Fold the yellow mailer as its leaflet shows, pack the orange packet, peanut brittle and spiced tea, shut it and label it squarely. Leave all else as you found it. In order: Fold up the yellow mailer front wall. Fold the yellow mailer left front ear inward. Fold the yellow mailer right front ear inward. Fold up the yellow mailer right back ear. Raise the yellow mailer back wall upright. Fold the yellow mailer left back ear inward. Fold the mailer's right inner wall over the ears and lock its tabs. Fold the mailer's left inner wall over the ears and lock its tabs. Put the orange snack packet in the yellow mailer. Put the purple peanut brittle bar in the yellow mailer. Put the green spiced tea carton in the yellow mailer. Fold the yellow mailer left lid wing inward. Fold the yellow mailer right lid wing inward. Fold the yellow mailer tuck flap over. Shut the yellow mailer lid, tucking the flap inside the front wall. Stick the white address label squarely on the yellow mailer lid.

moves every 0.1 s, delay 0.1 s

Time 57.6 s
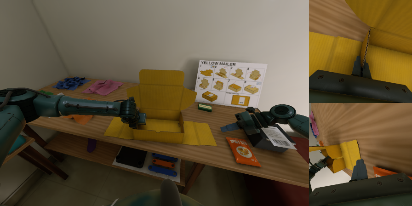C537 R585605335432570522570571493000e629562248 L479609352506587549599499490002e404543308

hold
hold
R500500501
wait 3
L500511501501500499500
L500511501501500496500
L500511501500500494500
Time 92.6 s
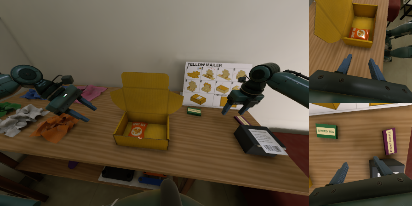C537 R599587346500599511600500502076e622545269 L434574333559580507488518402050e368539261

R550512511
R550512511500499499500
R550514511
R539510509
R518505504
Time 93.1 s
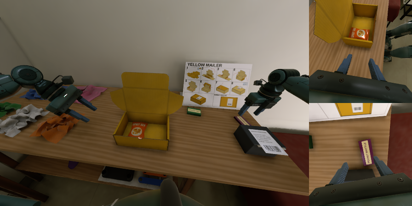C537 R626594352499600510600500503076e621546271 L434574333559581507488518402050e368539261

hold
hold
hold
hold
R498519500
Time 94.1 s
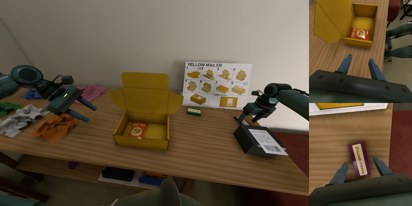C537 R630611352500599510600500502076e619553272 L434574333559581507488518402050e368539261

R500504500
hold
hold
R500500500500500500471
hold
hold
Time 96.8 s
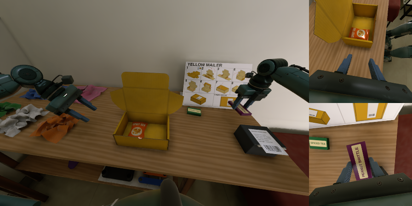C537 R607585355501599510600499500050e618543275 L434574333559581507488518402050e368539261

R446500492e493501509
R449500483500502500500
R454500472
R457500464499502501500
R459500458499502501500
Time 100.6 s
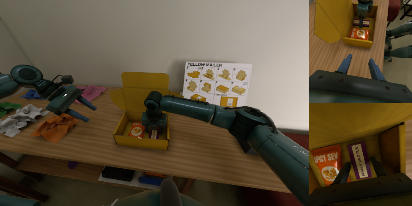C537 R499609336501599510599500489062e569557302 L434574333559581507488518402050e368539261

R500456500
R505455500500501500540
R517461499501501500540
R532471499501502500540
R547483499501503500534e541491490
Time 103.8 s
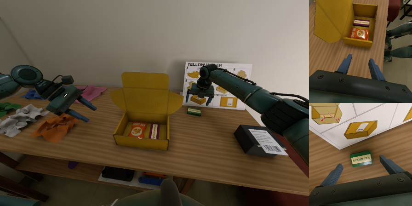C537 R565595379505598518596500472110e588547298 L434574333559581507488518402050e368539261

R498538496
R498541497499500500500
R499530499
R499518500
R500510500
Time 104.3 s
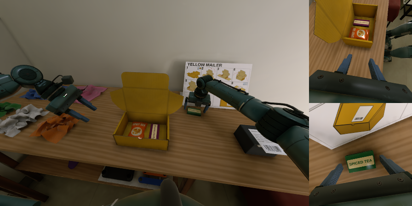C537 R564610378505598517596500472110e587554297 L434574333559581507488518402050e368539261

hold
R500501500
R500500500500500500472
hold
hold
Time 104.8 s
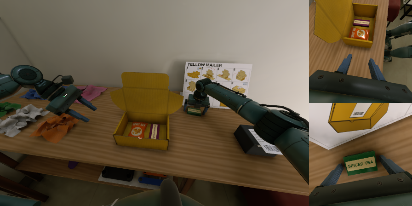C537 R564613378505598517596500472105e587555297 L434574333559581507488518402050e368539261

hold
hold
hold
R500498500
R500486500
R500471500
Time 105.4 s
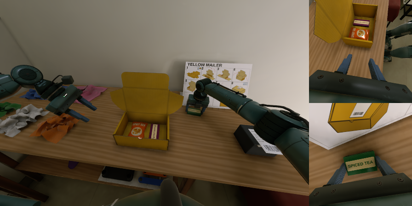C537 R564613378505598517596500472084e587555297 L434574333559581507488518402050e368539261

R500459500e504478502
R499457500
R500471500
hold
R500500500
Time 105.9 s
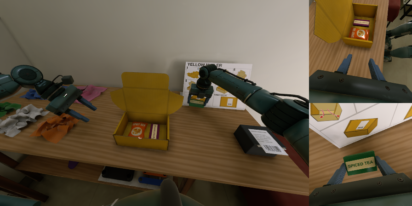C537 R564595378505598517596500472084e588546298 L434574333559580507488518402050e368539261

hold
R499498497
R496488480500499500500
R494478462500497500500
R492477450500497500500
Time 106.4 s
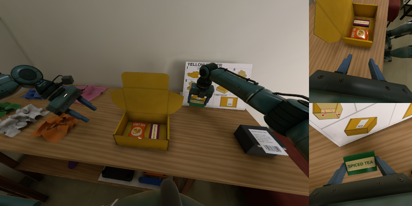C537 R563593374505598517596500472084e592546296 L434574333559580507488518402050e368539261

R490483446499497500500e534496478
R488491444499497501500
R486497444499497501500
R479500451499497500500
R470501461499497500500
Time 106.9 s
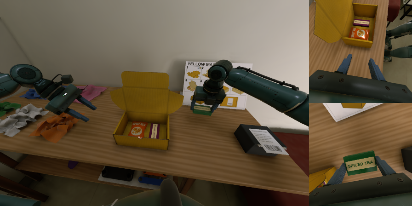C537 R557584344504598518598500478084e610546284 L434574333559581507488518402050e368539261

R459500473499497500500
R451500483499497500500
R445500492499497500500e465497526
R441500496499497500500e458497527
R440500498500497501500e455496525
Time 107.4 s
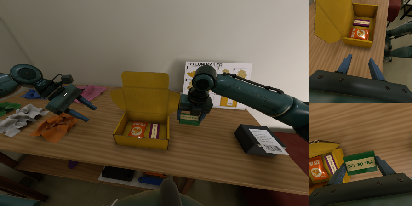C537 R532585334503598517599499484084e595546294 L434574333559581507488518402050e368539261

R440502498500497501500e452498522
R444505501500497500500
R450510503500498500500
R463521506
R474531508
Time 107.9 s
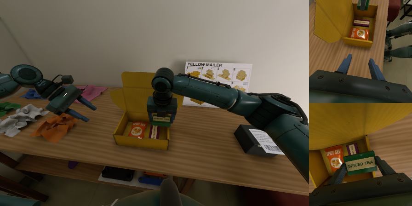C537 R505587334503599517599499488084e575546302 L434574333559581507488518402050e368539261

R487538506
R495539503
R500532501
R500523500
R500512500
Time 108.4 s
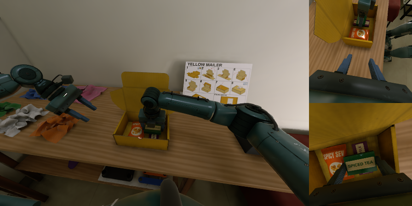C537 R497605336502598517599500488084e568555302 L434574333559581507488518402050e368539261

R500504500
R501501500500500500497
hold
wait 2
R500501500500500500514 L501496517494501488460
R500498500 L502493534489502476460
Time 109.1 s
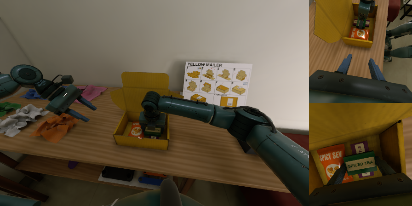C537 R498608336502598517599500488084e568557302 L434574333560579506488517402050e368539261

R500485501e501489502 L503493543488502473461
R500468500e502481503 L504493543489501475500
R501457500501499501500e503477503 L507493543492501480500
R504455500502497502460e503487501 L509495545494501486500e532515548
R512460499505491504460e522484498 L512496547497500492500e539519547
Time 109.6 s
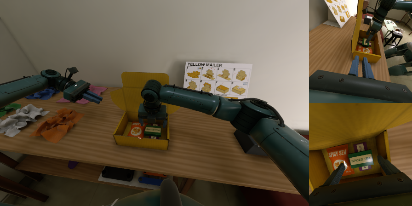C537 R498594336501598518599501489097e569550303 L437570356588546491488502401008e379540283

R520468499509484507460e541487492 L513500544498499496500e543517545
R527473499513478510460e553494485 L509500528e531511529
R530476498514476511462 Le511504510
R530478498515475511500
R530478498515474512500
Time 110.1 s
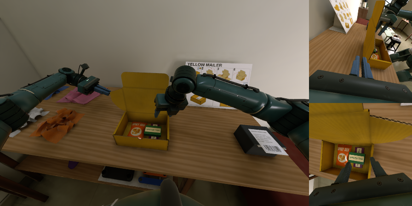C537 R510578336477591534595515526052e591547297 L441570371591541489488500401008e395548301

R531478499515474512500 L500500501500500500500
R531477499515475511500
R528478501515475511500 L500500500
R525479504515475511500
R519480510515475511500
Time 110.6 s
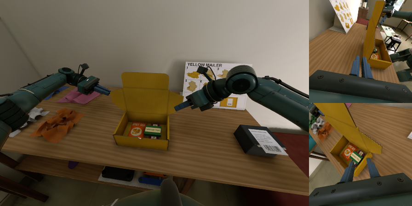C537 R526567336440571537568520571036e616552276 L441570371591541489488500401008e395548301

R512480515514476511500
R504482520514477510500
R497482525514477510500
R492483530514477510500
R490485530513479509500
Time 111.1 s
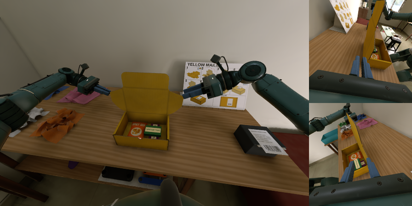C537 R530556346415549520527508596036e616559274 L441570371591541489488500401008e395548301

R493491519508487506500
hold
R500500500
R500500500
R497502500500501500490
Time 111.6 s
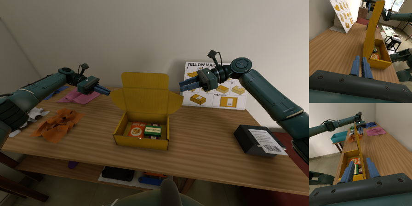C537 R527553352409541510511500599036e606561283 L441570371591541489488500401008e395547301

R481509500
R464517500
R460518501e485507510
R467514502e487504508 L501500500
R475511502 L508500498
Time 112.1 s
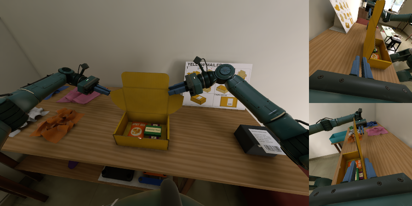C537 R512560352409541511512500599026e600564287 L441569371591541489488500401008e395547301

R481509502501500500474 L516500495500500500505
R490506501 L523500492
R497501500500500500500 L525499489500500500511
L517499483
R500500500 L507500478500500500515
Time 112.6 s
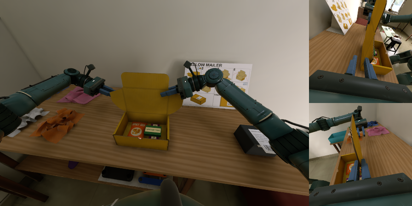C537 R507562353409541511512500599004e597565288 L451570366591541489488500401024e392549298

L506500479
L511499483500500500518
L516498487
L520497489500501500517
L527497490
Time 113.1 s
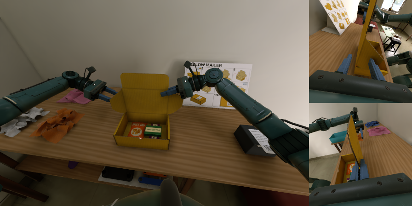C537 R507562352409540509510500600003e597565288 L456569357591541490489500401054e384549290

L532496491
L532496496500500499497
L528497501500499499484
L520498505
L514498505500500500482
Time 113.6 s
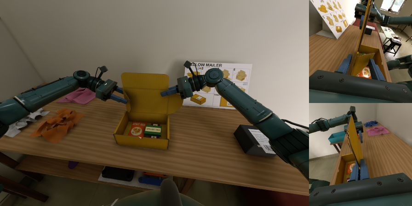C537 R507562353409541511512500599003e598565288 L471568355591541489488500401046e386550293

L508498505
L505498505500500500482
L503499504
L502499503500499500476
L501499502
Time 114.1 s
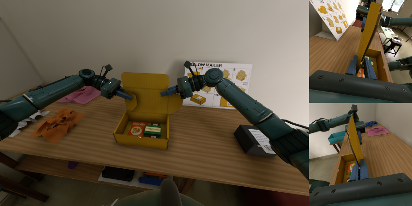C537 R507562353409541511512500599003e598565288 L475567357591541489488500401016e390550296

L500499502
hold
hold
hold
R502499499500500500518
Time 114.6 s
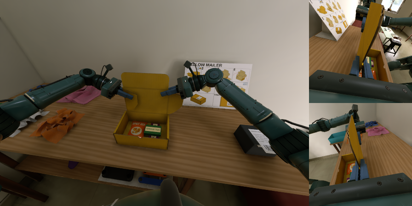C537 R507562353409541511512500599003e598565288 L475567357590541488487500401009e390550297

R506497498
R517491497
R529487497
R538485500 L500500500
R540488504500500500493
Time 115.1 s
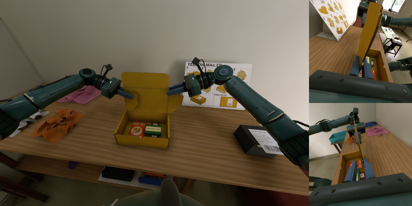C537 R516558352409540511512500599021e601564286 L475567357591541489488500401009e390550296

R536501512
R529517518e502500499
R517532513
R507538503500500499506
R499528490
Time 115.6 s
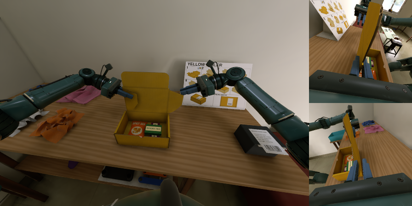C537 R531565357409540511512500599014e605564283 L475566357591541489488500401009e390550296

R494512482500501500514
R491504481
R488502483500500500518
R484500487
R480499490500499499518
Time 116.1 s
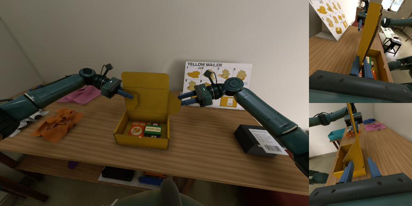C537 R527571350409540512513500599045e608569278 L475566357590541488486500401009e390550297

R475498494e494498506
R470497496500499500509e491497510
R467496500
R468495504500500501487
R476496507
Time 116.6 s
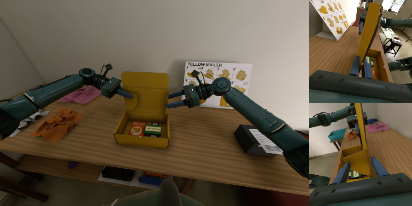C537 R511569348409541511512500599058e602569283 L475566358591541489488500401009e390550296

R484498508500500500479
R490498508
R493498506500500500482
R495498505
R496498503500500500490
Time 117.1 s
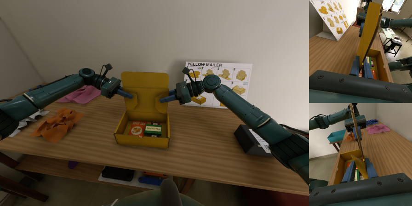C537 R506568352409541511512500599025e598568287 L475566357591541489488500401009e390550296

R498499502500500500490
R499499501
R499499500501500500497
hold
hold
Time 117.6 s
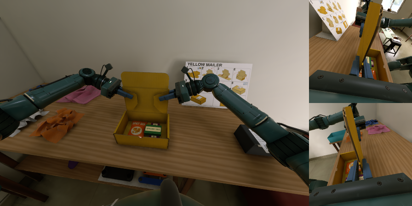C537 R505568353409541511512500599013e597568288 L475566357591541488487500401009e390550297

R499500499500501500494 L501500501500499500513
R499500500500501500494 L500500500
L497500500e496497496
L484498500e492493493
L470494502500499501500e490495490
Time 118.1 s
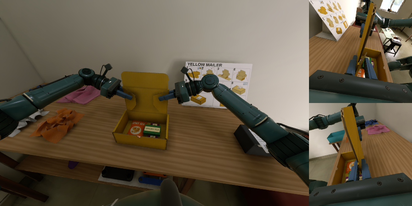C537 R505568353409541511512500599008e597568288 L474566357591541488487500401022e390550296

L463487506501499504500e492490493
R502499501500500500500 L465480510504499509485
L477470515508499518500
L488463519511498525500
L502462518511498529500
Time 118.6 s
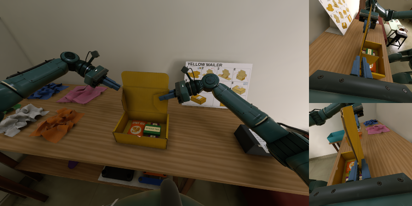C537 R505568353409541511512500599008e597568288 L459555362581558495489507401004e388542295

L513466515509498530500
L527473508506497528500e535459520
L538481502504496526505e539462517
L542489497503497521500e539470515
L539495495502498516500e535479512
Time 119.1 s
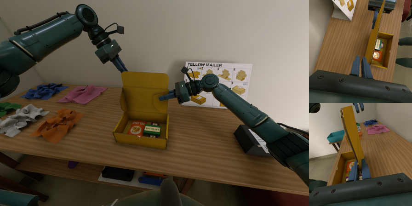C537 R505568353409541511512500599008e597568288 L471541367542590507488514402007e404521305

L524498496501499509500
hold
hold
hold
L501500490501501504507
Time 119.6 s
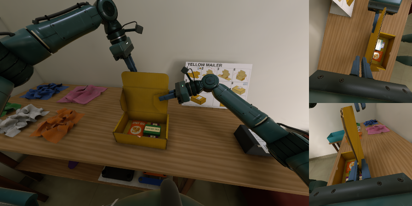C537 R505568353409541511512500599008e597568288 L479540365532594509488514402007e414516308

L501501480501502509520
L500504477501502508500
L499510479500501504520
L499516482
R500498502500501501495 L499522486499500500518
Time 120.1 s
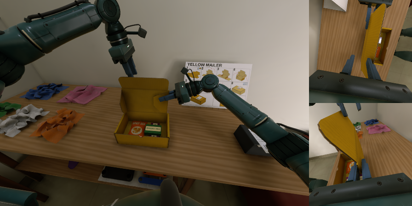C537 R505569352409541510511500599010e597568288 L479542356523597511485514402040e411514306

L499529491e488510497
R500498502499502501513 L499533495500500500503
R500498500 L500528498
R503498498 L500521501500500500496
R516498496 L500513502
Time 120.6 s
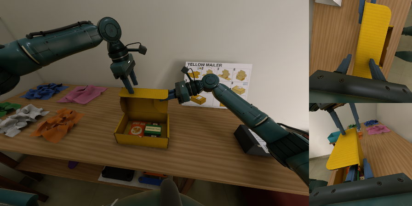C537 R505568352409541511512500599023e597568287 L479555353522597511485514402049e405520305

R529497493500500499500 L499507502
R536499488499500495500 L499504500
R536505481498501490540e528487483 L499504499
R529516473497501481540 L499505497501500499500
R519526467496501473540 L499506495
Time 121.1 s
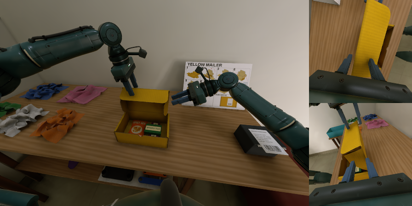C537 R521568346414550512513500599036e607566281 L478556352522597510485514402049e405520305

R502533468495501469540 L499506494502500500500
R490537473495501470537 L499506495502500500500
R483538482497501477500 L499506495
R482536491498501484500 L499507494501500499500
R487528496 L499507494502500499500
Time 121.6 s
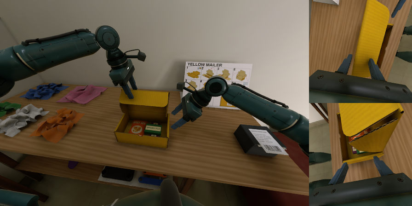C537 R519586332448585508515500599081e608557283 L478558349523596513485517403049e402521304

R494519499499500498500 L499506494502500500497
R499513500 L499506494502500500500
R500510501500500500500 L499506494
R500509501
hold
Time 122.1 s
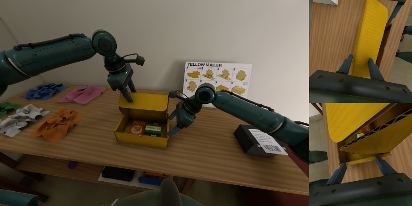C537 R516593332451587507516500599086e605560285 L477560345524596516485520403046e399523302

hold
hold
hold
L500513491504499499500e490501493
L499523481508499499503
L499528477510499498503
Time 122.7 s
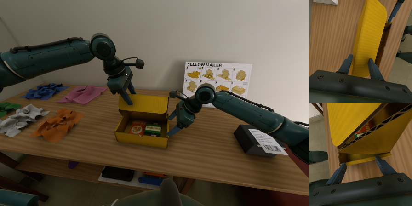C537 R516594331451587507516501599086e605561285 L477563342524595520486524404046e397523301

L498530480509499498500
L498531485508500499500
L499532489507500499504
L499531494504500499500
L499528496502500499507
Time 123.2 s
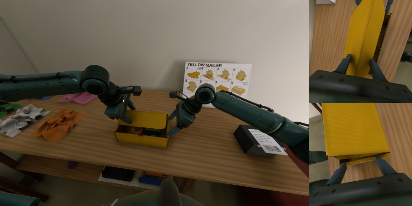C537 R516594332451587507516501599086e605561285 L476578333526590535487539409055e389529295

L499521493498500500500
L499514489495500501508
L498515487495500501500
R502507500501500498460 L499518488496500500500e499504499
R506499500502500498460 L499522491497500500500e500505500
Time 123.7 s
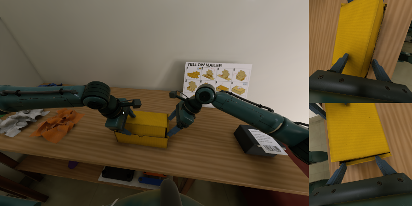C537 R516594331451587506516502599083e605560285 L475588327525591532487535407071e387534294

R513490500504500498460 L499523495
R520481499515501496460 L499521497
R527479497527502493466 L500516499
R532483497534503491500 L500510500
R533486499537503490500e532493463 L500505500
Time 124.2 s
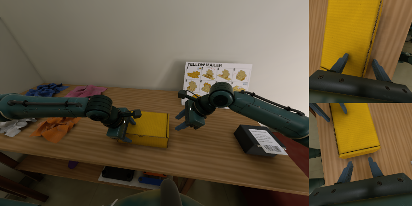C537 R527586331458585532517473595042e613557279 L475596326525591532487536408071e387537295

R532487501538503490500e528498461 L498488499
R533486503537502491500e525503457 L497469500496501500460
R536486509535502492500e521502456 L496463509495501497460
R539488515532501492500 L496471519492501495460
R543491511528500493500 L495482529489502493466
